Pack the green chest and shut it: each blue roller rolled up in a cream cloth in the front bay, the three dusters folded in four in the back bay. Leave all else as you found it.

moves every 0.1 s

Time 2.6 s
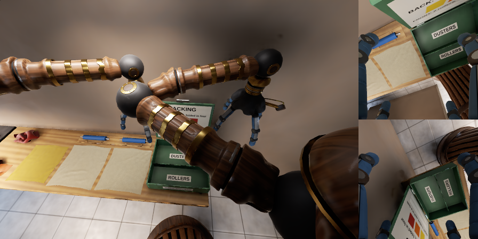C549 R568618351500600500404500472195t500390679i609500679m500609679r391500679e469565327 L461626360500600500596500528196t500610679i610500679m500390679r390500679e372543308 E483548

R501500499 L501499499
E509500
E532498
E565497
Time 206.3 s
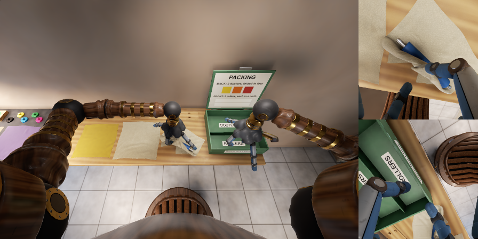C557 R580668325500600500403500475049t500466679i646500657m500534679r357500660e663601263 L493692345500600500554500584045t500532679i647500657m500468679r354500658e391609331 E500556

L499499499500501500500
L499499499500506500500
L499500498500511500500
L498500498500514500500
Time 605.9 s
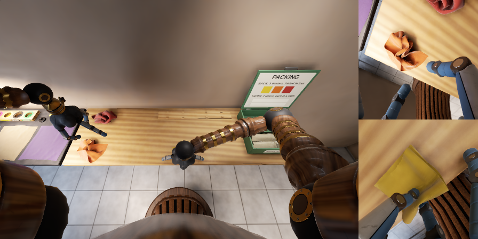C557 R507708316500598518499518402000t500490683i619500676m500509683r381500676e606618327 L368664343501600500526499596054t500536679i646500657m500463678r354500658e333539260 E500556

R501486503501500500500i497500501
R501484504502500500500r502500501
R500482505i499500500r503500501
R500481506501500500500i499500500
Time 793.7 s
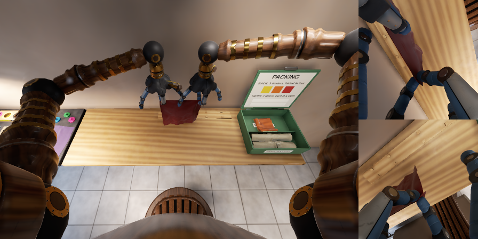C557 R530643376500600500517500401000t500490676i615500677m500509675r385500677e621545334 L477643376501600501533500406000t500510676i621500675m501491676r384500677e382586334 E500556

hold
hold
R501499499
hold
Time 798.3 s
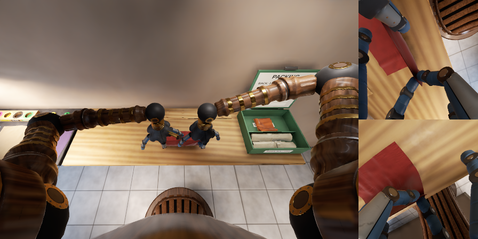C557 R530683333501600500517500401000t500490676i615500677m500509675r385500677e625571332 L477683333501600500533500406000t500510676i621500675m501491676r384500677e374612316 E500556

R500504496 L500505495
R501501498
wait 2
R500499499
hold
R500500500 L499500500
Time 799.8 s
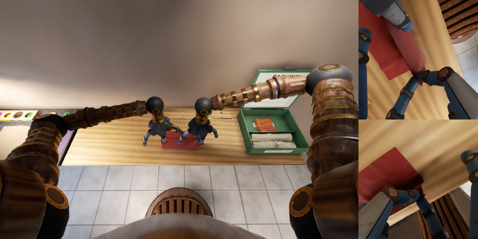C557 R530690341502599489517489402000t500490676i615500677m500509675r385500677e622574335 L477690343504599489533488406000t500510676i621500675m501491676r384500677e376614316 E500556

R500507514496500499500 L500507514496500498500
R500507515496500499500 L499508515496500498500
R500508515496500499500 L499508515496500498500e508505503
R500508515495500499500 L500508514496500498500
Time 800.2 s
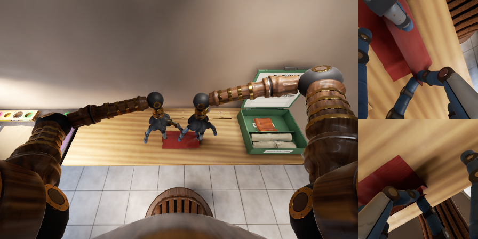C557 R530693347504598482517482403000t500491676i615500677m500509675r385500677e618577336 L477693349507598482532481407000t500510676i621500675m501491676r384500677e378615318 E500556

R500508514496500499500 L500509513497500499500
R500509514496500500500 L500509514497500499500
R501511513497500500500 L500510513497500499500
R501512512497501499500 L500511512497500499500
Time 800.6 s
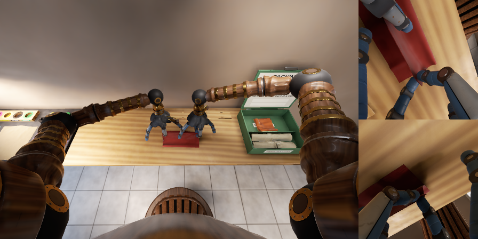C557 R531698354504597475517475405000t500491676i615500677m500509675r385500677e614580338 L477698355508597476532475409000t500510676i621500675m501491676r384500677e382616320 E500556

R500513511497500499500 L500513512497499499500
R500513512497500499500 L499514512497499498500
R500513512497500499500 L500513511497500498500
R500513510497500500500 L500512510498500499500
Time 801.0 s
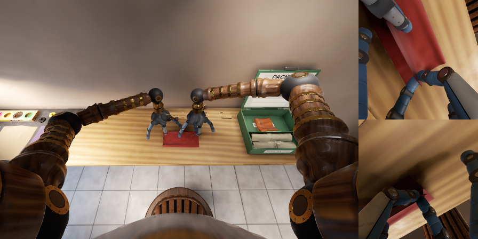C557 R531704359506595470516469406000t500491676i615500677m500509675r385500677e608585340 L477704361511595471532469410000t500510676i621500675m501491676r384500677e386617321 E500556

R500510507498500500500 L500510508498500499500
R501507505498500499500 L500507505498500499500
R500504502 L500504502
L499501500500500500500
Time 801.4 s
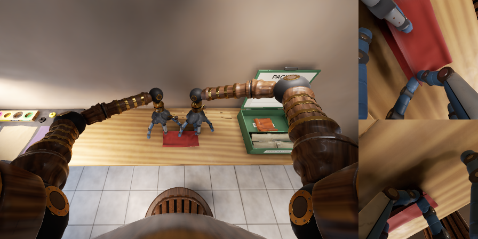C557 R530708362506594466516466407000t500491676i615500677m500509675r385500677e605589340 L477708363512594468531466411000t500510676i621500675m501491676r384500677e388618322 E500556

hold
hold
hold
hold
R500499500
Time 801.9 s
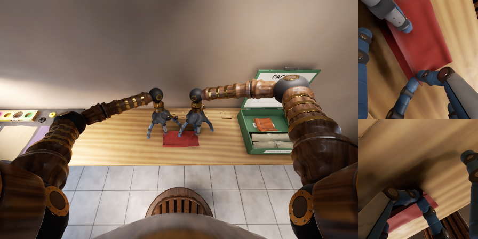C557 R531708362506594467516466407000t500491676i615500677m500509675r385500677e605589340 L477708363512594468531466411000t500510676i621500675m501491676r384500677e388618323 E500556

hold
hold
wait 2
R500499500502500501500t500509495m500486492 L500499499502500501500t500490494i499500500m499515490e502503499
R500499500505500501500t500505497m500492495 L500499500505500502500t500494497m499510494
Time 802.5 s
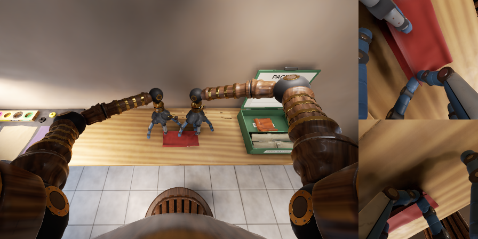C557 R530707362506594468516467407000t500490676i615500677m500509675r385500677e605588340 L477707364511594469531467411000t500510676i621500675m501491676r384500677e388619322 E500556

R500499500506500501500t500503499m500495498 L500499500506500502500t500497498i499500500m499506496
R500499501506500501500t500502499m500497498 L500499500506500502500t500498499i499500500m499505498
R500499502506500501500t500501500i508500496m500499500r492500496 L499499501506500502500t500499500i506500497m499502499r493500497
R500499502506500501500t500496501i517500491m500505502r480500489 L499499502506500502500t500504501i517500490m499496501r483500491
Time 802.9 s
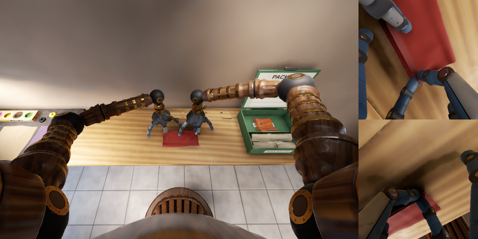C557 R530707363505597476516476404000t500489677i616500677m500509675r384500677e608586340 L477708365508597478532476408000t500511677i620500675m501491676r383500676e387618322 E500556

R500500502507500501500t500493502i523500486m500509503r481500489 L499500502506500502500t500507502i521500486m499492503r475500484
R500500503508500502500i518500489m500508503r480500486 L499501501507500503500t500506502i520500486r480500486
R500501503508500502500t500493501i514500490m500508502r486500489 L500501502507500503500t500507501m500491502r486500489
R500502503507500501500t500497500i510500492m500504501r490500492 L500501503507500503500t500503501i507500494m500496501
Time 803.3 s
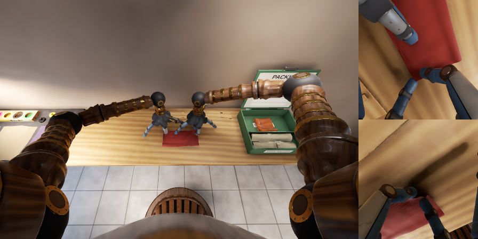C557 R530708365502599487517487402016t500482679i640500663m500517678r360500662e611585338 L476708366505599488533487407015t500518679i643500660m500483679r359500661e386617322 E500556

R500502504507500501500t500495500m500505500 L500501503507500502500t500505500m500494500
R499501505508500502500t500497500m500503500r497500498 L500501504507500502500t500502500m500497500r498500499
R500500506507500501500t500496500m500504500 L500499505506500502500t500504500m500496500
R500499508505500501500 L500499506505500502500t500502500r499500499
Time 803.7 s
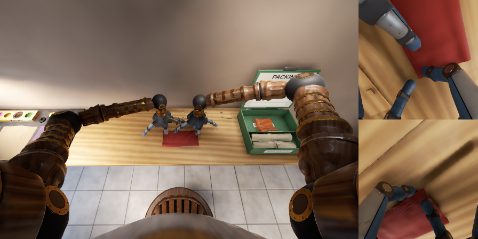C557 R530709369501600498517498401025t500477679i646500658m500522678r353500657e613584338 L476709369501600497533497406024t500522679i646500657m500478679r355500658e385616322 E500556

R500499509504500501500t500498500m500503500 L499499507504500501500t500503500m500497500
R500499510504500501500t500498500m500503500 L500499508504500501500t500502500m500497500
R500498508503500501500 L500499508504500501500t500502500
R500498507503500500500t500497500m500503500 L500498506504500501500t500502500m500497500r499500500
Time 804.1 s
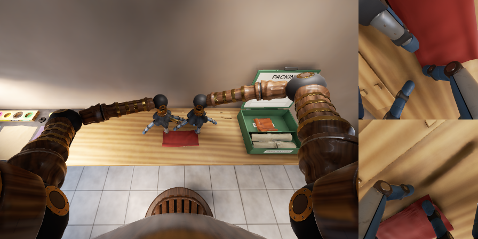C557 R530709373499600503517503401031t500475678i646500657m500525678r354500657e613584337 L476709373500600503533503406031t500525679i646500657m500475679r355500657e386615323 E500556

R500496506503500500500 L499495504t500502500
R499493504t500497500m500503500 L499493503t500503500m500497500
R499489503t500497500m500503500 L500490502e502499502
R499487503t500497500m500504500 L500487501t500503500m500497500e501498502
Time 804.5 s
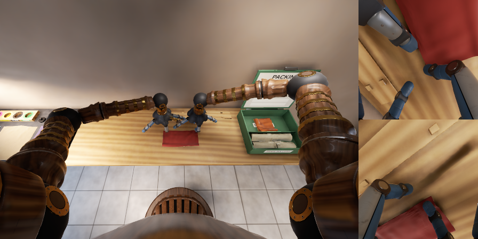C557 R530706376499600505517505402037t500472678i646500657m500528678r354500657e613582338 L476706375499600505533505406036t500528679i646500657m500472679r354500657e386614324 E500556

R500487502t500497500 L499488501
R500490501 L499490501
R500494500 L500494500
hold
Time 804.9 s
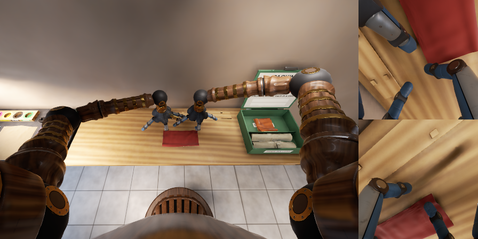C557 R530702377499600505517505402043t500469678i646500657m500531678r354500657e614579338 L475702376499600505533505406040t500530679i646500657m500470679r354500657e385612324 E500556

Rm500501500 L500499499
hold
Rt500497500m500503500 L499499499
R499499497499497500500 L493496497500499500500
R498499495499495500500t500497500m500503500 L486492496499498500500t500501500m500499500
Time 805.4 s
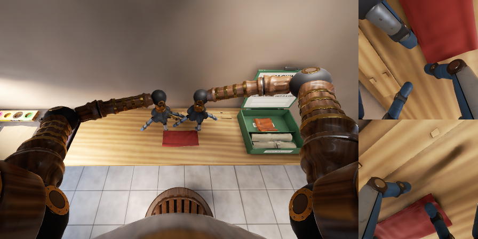C557 R529702376499600504519505402048t500466678i646500657m500534678r354500657e614579338 L473701375499600505534505406040t500530679i646500657m500470679r354500657e384612324 E500556

R498498494499495500500t500497500m500504500 L479489495498498500500
R497497493499495499500t500497500 L475487495499498500500t500501500e482496489
R496497493499495499500t500495500m500505500 L473486494499497499500m500499500
R496498492499494500500t500497500 L472485493498497499500t500501500m500499500
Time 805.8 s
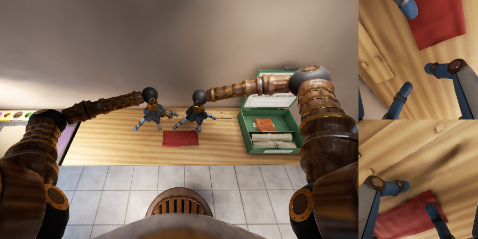C557 R528701374500600503527503404057t500462678i646500657m500538678r354500657e613578339 L463695373500600503538503408043t500531679i646500657m500469679r354500657e375610319 E500556

R496498492498494500500t500495500m500505500 L471485492498498500500
R496498492498495499500 L471485492498498500500t500501500m500499500
R496498493499495499500t500495500m500505500 L473486492498498500500e481494485
R496499493499494500500 L475487492499497500500t500501500m500498500
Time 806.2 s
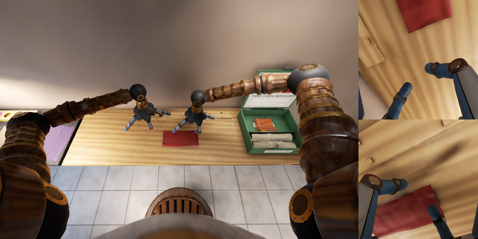C557 R526700371500600501535501406067t500457678i646500657m500543678r354500657e612577340 L450689370501600501541500409044t500532679i646500657m500468679r354500657e365605312 E500556

R495499494499492500500t500495500m500505500 L478488490499496500500t500501500
R495499494500491500500t500497500 L479489491499496500500t500502500m500498500
R494499493500490500500t500495500m500505500 L480489491500495500500
R494500493500489500500t500497500 L481489490500495501500t500502500m500498500
